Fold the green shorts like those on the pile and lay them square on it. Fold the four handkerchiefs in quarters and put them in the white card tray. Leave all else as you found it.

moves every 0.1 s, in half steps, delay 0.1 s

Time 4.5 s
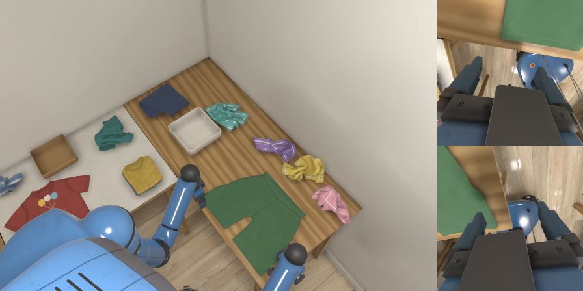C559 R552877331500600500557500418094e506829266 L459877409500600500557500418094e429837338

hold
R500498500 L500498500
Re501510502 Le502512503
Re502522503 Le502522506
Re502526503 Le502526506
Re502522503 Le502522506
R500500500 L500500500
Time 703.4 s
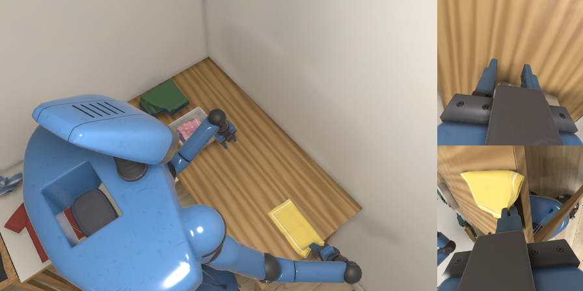C559 R580890359461570560539571442003e526831323 L497872476520598506422520441044e429843423

R487464517484500489500
R488470519483500487500
R485474521481500486500
R483476522481500481500
R483478522482502479500
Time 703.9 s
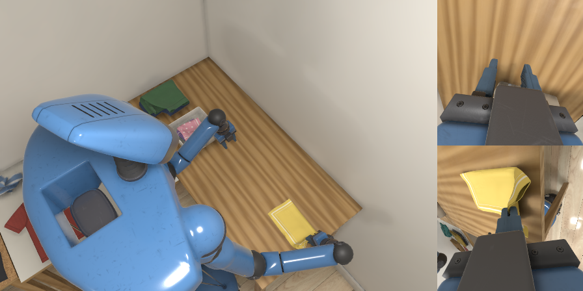C559 R576882364472584546547554430003e515837327 L497872476520598506422520441044e429843423

R483480522482502479500
R486480523480502480500
R486482523480502480500
R484486524480502480500
R483490525479502482500
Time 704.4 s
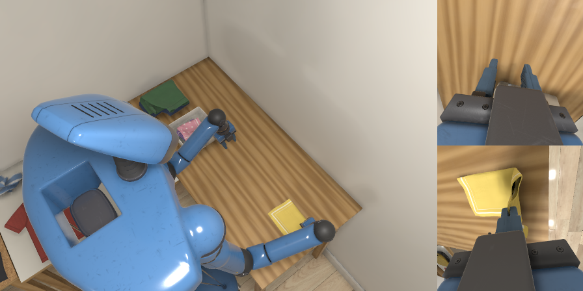C559 R572876371491595529554529421003e504841330 L497872476520598506422520441044e429843423

R483492525478502483500
R484494524477502482500
R484494524478504481500
R483496525478504483500
R481498526478502483500
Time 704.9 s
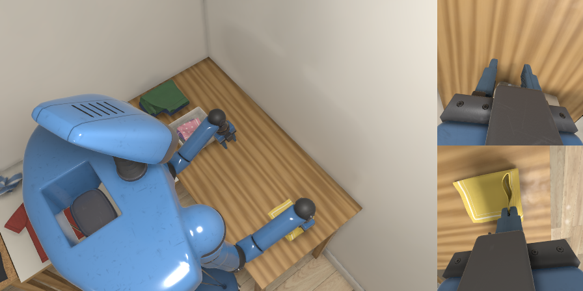C559 R568874378509599508555502416003e498842334 L497872476520598506422520441044e429843423

R482502528476502484500
R480508529474504488500
R481510529474504488500
R480512529475502490500
R482516528475502490500
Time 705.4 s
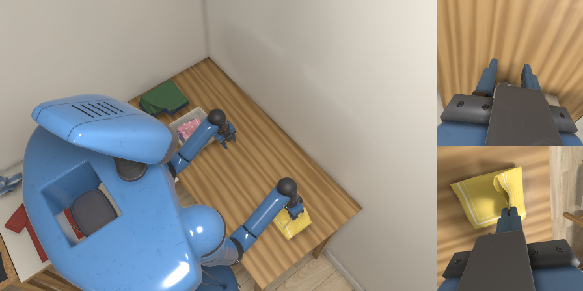C559 R562877386523596481550472418003e495841341 L497872476520598506422520441044e429843423

R482520528476502489500
R481524526477502491500
R481522526479502492500
R481522526479502492500
R484524527477500491500
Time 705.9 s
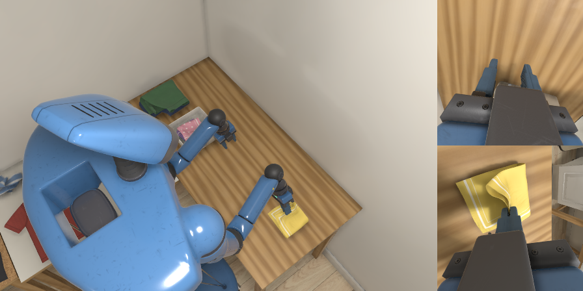C559 R557882393530587462546452425003e496840348 L497872476520598506422520441044e429843423

R486526526479500492500
R484526524480502494500
R487520520484500494500
R490514514490500495500
R494506506
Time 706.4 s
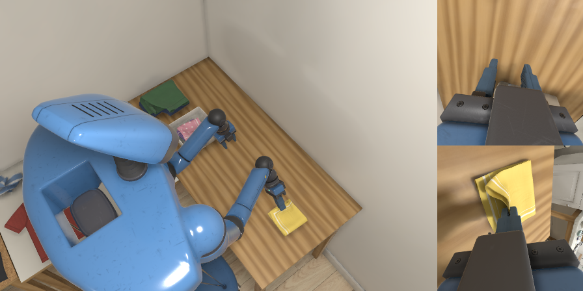C559 R553889400536576446541435436003e497835360 L497872476520598506422520441044e429843423

hold
R500500500500500500500
hold
hold
R498502504
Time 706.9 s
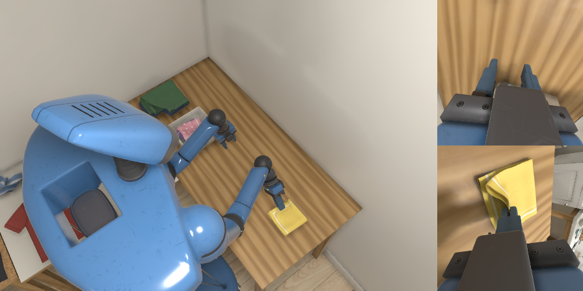C559 R553890400536576445540434436003e497834361 L497872476520598506422520441044e429843423

R494504506497500499500
R493504507
R494504506499500498500
hold
hold
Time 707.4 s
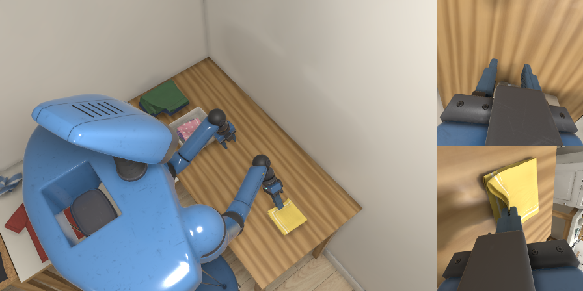C559 R552891402536574444540433437003e497833363 L497872476520598506422520441044e429843423

hold
hold
R499500498500500500531
hold
hold
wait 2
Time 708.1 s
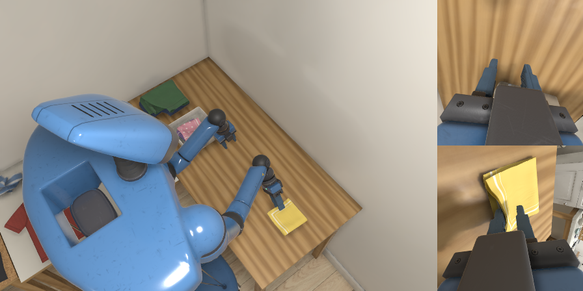C559 R551891402536575444540433437031e497834363 L497872476520598506422520441044e429843423

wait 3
R499500503
R497500507
R489496516
R479492530
R476484537
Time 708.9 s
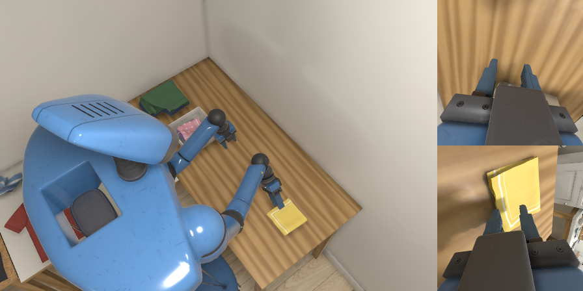C559 R550890404536575444540433437034e497833364 L497872476520598506422520441044e429843423

R480474529
R491472513503498501500
R501476497509498504500
R508478486518496505500
R512472478525494506500
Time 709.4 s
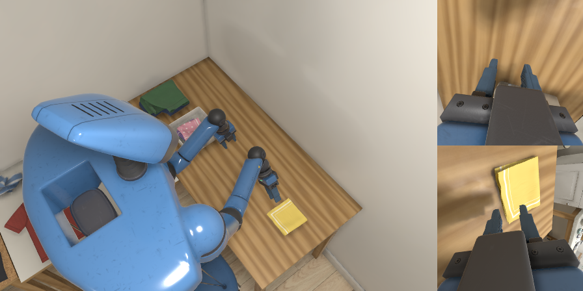C559 R547883408536579451543439433034e495834364 L497872476520598506422520441044e429843423

R514468474530492507500
R514466474530492507500
R517466470529492505500
R521470463527494504500
R527478450521496503500
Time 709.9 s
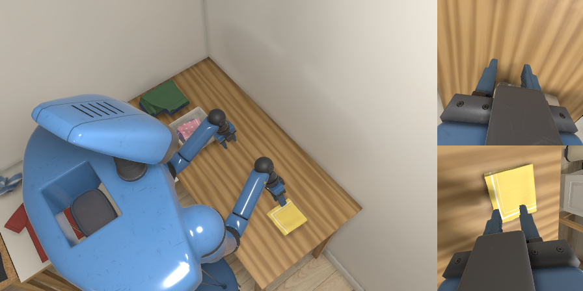C559 R551875401534591476550461423034e493840350 L497872476520598506422520441044e429843423

R532482439515496502500
R536484434514498500500
R538486433514498500500
R537486431514498500500
R535484433513498501500
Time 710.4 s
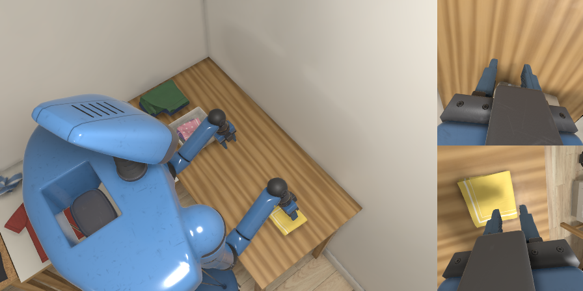C559 R561870384532594492554475419034e490843336 L497872476520598506422520441044e429843423

R537484431514498500500
R537486431514498500500
R536484434514498500500
R535484433513498501500
R537484431513498501500
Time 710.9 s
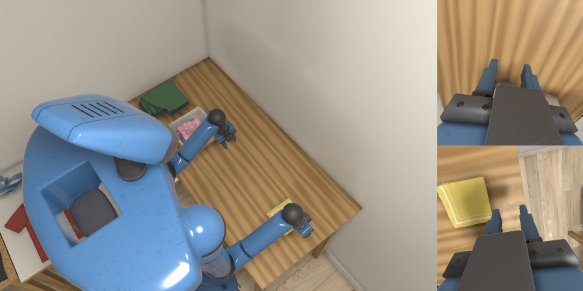C559 R571866365531595507556487418034e488844329 L497872476520598506422520441044e429843423

R538484433515498502500
R535484433515498502500
R535484433514500500500
R533486441512500500500
R525488453508498502500
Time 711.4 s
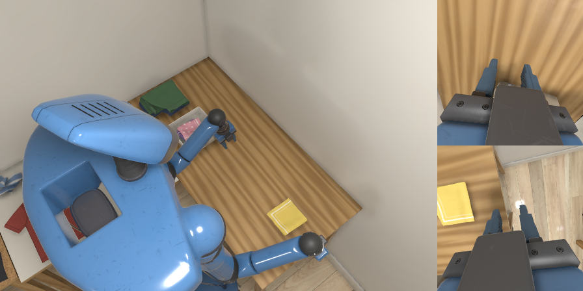C559 R581862346530593521557500418034e493844325 L497872476520598506422520441044e429843423

R515492471506498501500
hold
hold
hold
hold
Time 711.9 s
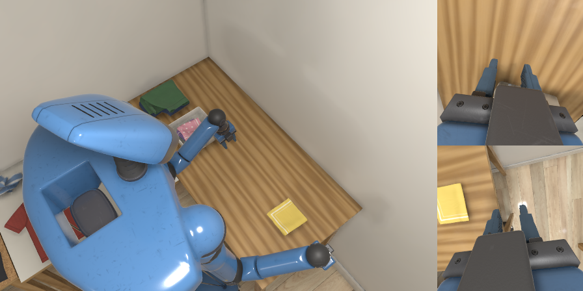C559 R584860341529593524558503419034e497843324 L497872476520598506422520441044e429843423

hold
L514498484498500501500
L530496469498502504500
L547496451496502505500
L557496437493500504500
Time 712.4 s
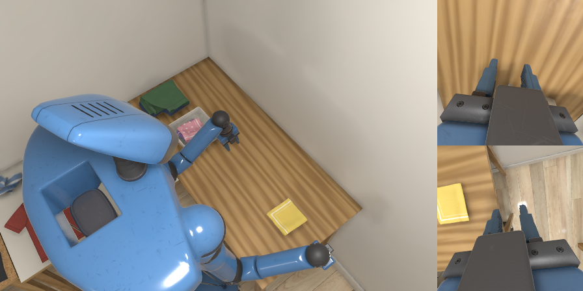C559 R584860341529593524558503419034e496843324 L502871471519598505421518441044e431842423

L563494431493502504500
L563494431494502506500
L563494431494502506500
L563494431493502504500
L563494431493502504500
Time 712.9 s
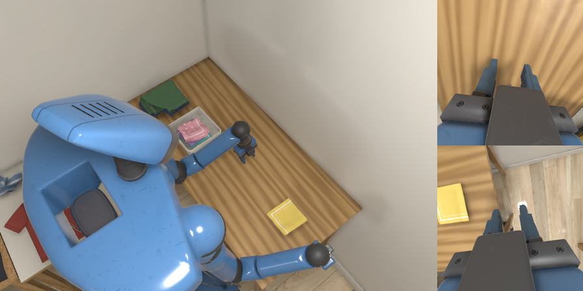C559 R584860341529593524558503419034e496843324 L519870452513599499420510441044e441840422

L563494431493502504500
L563492431493502504500
L561492433493500504500
L561494433493500504500
L562494434493502504500
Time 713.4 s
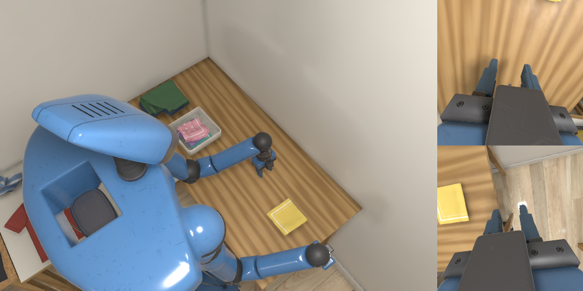C559 R584860341529593524558503419034e496843324 L539868431508599493419502442044e459832419

L564492433495502503500
L563492431495502503500
L563494431493502504500
L561494433494502506500
L562492434494502506500
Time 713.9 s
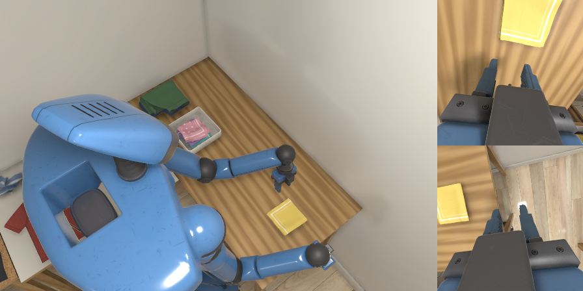C559 R584860341529593524558503419034e496843324 L555867414503599488418496443044e473823415

L561492435493500504500
L549494447494500502500
L534496464
L519498481498500501500
L504498495
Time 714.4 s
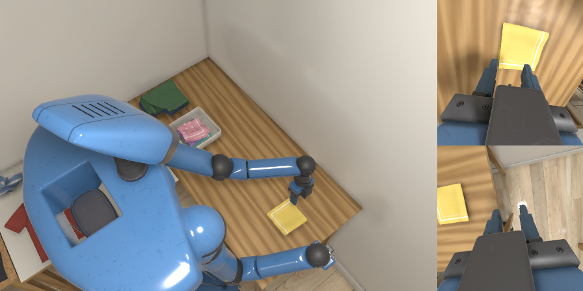C559 R584860341529593524558503419034e496843324 L568866400499599484418490444044e488807410

hold
hold
R500500500
R500508500e498508501 L500508500e500510500
R499522498e498524501 L500522500e500524500
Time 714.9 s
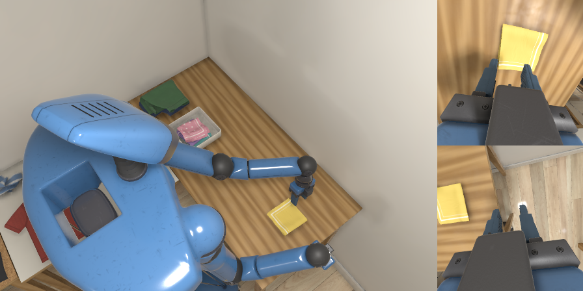C559 R584861341529593524558503419034e496843324 L568866400499599483418490444044e489806409

R499536498e498536501 L500536500e500538500
R500546500e497542499 L501546502e500542500
R501552502e494544499 L500552500e500542500
R500546500e497542499 L500546500e500542500
R499540498e498542501 L500540500e500542500
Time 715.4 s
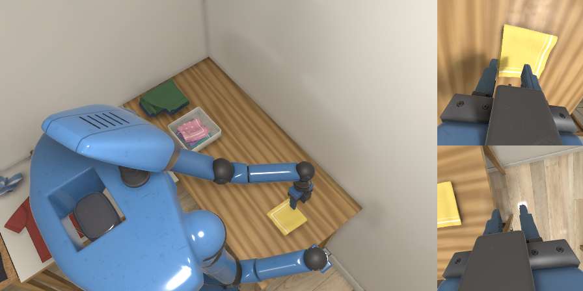C559 R584873341529593524558503419034e496853324 L568878400499599483418490444044e489815410

R500538500e500542500 L500538500e500542500
R500540500e498542501 L500540500e500542500
R500540500e498542501 L500540500e500542500
R500538500e500542500 L500536500e497544499
R500526500e504538500 L500526500e497542499
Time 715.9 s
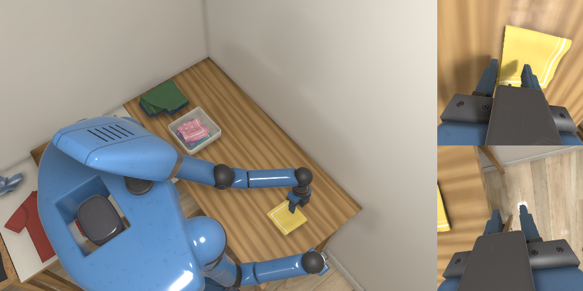C559 R584884341529593524558503419034e496864324 L568889400499599483418490444044e489827410

R498510501 L500512500
hold
hold
hold
hold
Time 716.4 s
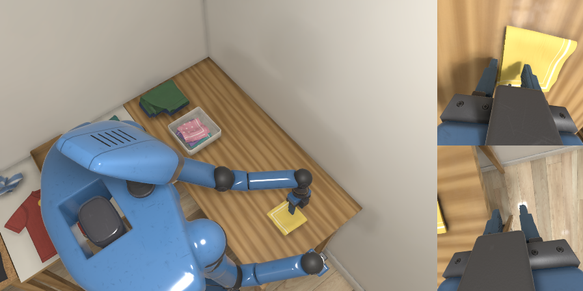C559 R584886341529593524558503419034e496869324 L568892400499599483418490444044e489831410

L500510500
L500518500
L499520498
L500520500
L500516500
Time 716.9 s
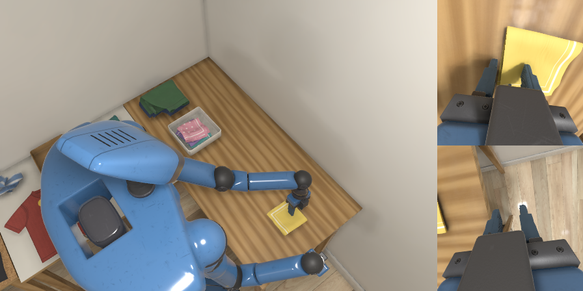C559 R584887341529593524558503419034e496869324 L568896400499599483418490444044e489831409

L500508500
L500508500
hold
hold
L499508498500502500477
L496508498
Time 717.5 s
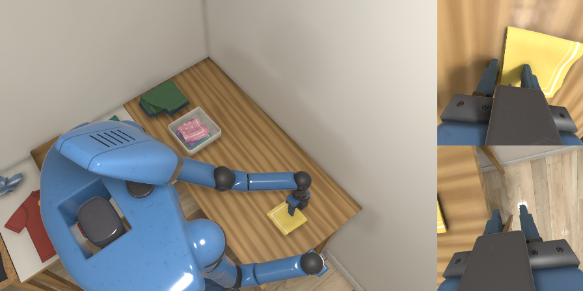C559 R584886341529593524558503419034e496869324 L569896400499599484418490444043e489831409

L491508494498500501500
R502500499 L486508490
L484508489
L485506491
L491506494498500501497
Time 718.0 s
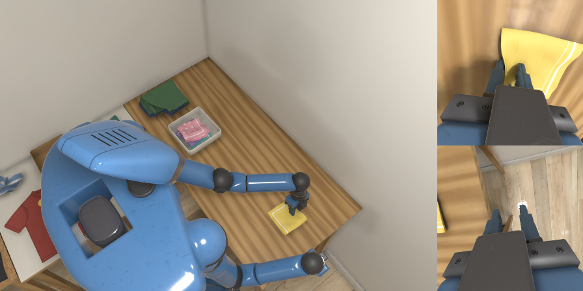C559 R584887341529593524558503419034e497869324 L567897399500599484418491444021e487834409

hold
hold
hold
hold
L497506499500500500491
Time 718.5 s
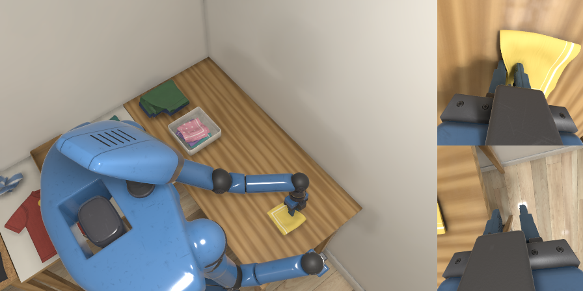C559 R584887341529593524558503419034e496869324 L566897398500599484418490444018e487835409

L497506499500500500491
L497508499500500500494
L497508499500500500494
hold
L493510497
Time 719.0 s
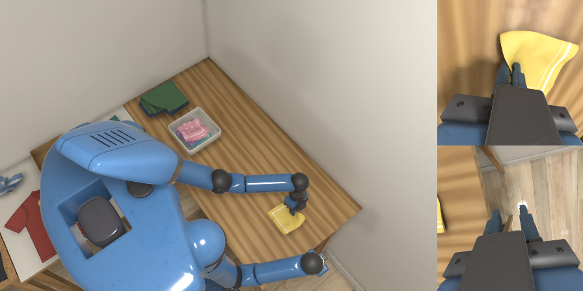C559 R584886341529593524558503419034e496869324 L566896398500599483418491444008e487835409

L491510496
L491510496
hold
L493510497
hold
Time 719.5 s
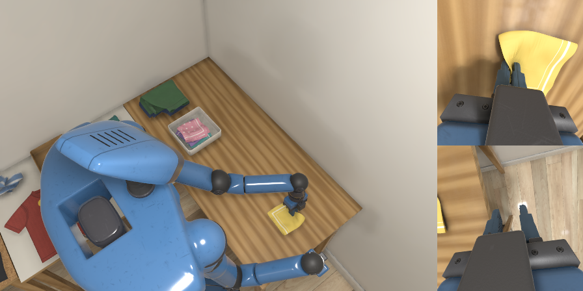C559 R584887341529593524558503419034e496869324 L566896397500599483418491444008e486836408

hold
hold
R500496500 L494506499
R500484500e498486501 L494494499e500484500
R501468502e497468499 L497478499e502466499
R501456502e500458500 L497462499e502458499
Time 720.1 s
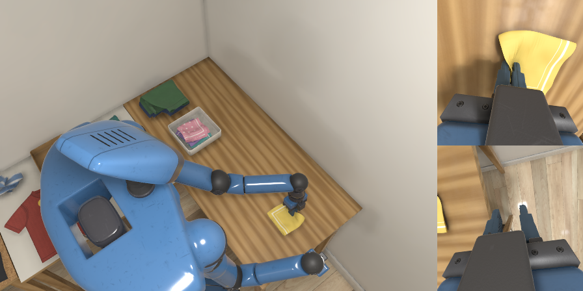C559 R584885341529593524558503419034e497868324 L565895397500599483418490444006e485835408

R500448500e503458501 L497448499e500458500
R499448498e503458501 L499448498e502456499
R499454498e500458500 L500454500e503456501
R500460500e498460501 L500458500e503456501
R500458500e500460500 L500458500e502458499
